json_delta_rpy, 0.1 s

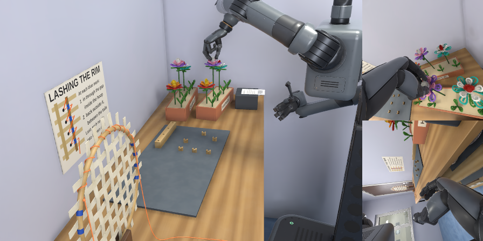R 217 -57 941, -34 83 44, 64 55 -53, 50, tips 17 13 124, 27 79 125, 6 80 125, -16 80 121. L 585 -96 1126, -1 -3 -100, -82 -57 3, 13, tips 16 -30 124, 25 -61 125, 6 -60 125, -14 -43 56. Base. Camera -25 1328 1491, 45 -79 -41, -88 -47 -5

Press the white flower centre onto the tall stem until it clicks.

{"left": {"grip": 0.00}}
